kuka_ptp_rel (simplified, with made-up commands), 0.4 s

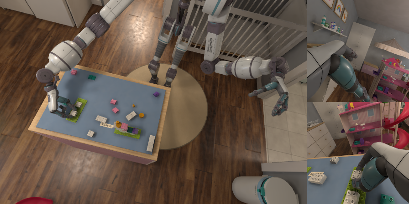R joints 68 27 -24 39 88 -62 -14, 922 -305 46, -10 70 -71, 99 13 -1, 14, tips 21 34 153, 23 81 154, 9 55 80. L joints 26 15 68 122 65 -80 15, 470 638 323, 79 -43 -43, -60 -69 -41, 119, tips 21 13 152, 30 -130 154, 6 -130 154. Torso joints 521. Base. Camera 1041 196 1022, -40 -8 -91, -43 90 11

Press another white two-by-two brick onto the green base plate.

R: PTP_REL {A1 0.21, A2 -0.33, A3 0.13, A4 -1.05, A5 0.07, A6 0.05, A7 -0.82}
R: GRIP(0.5)
L: PTP_REL {A1 0.04, A2 0.01, A3 -0.09, A4 -0.01, A5 -0.09, A6 0.03, A7 0.03}
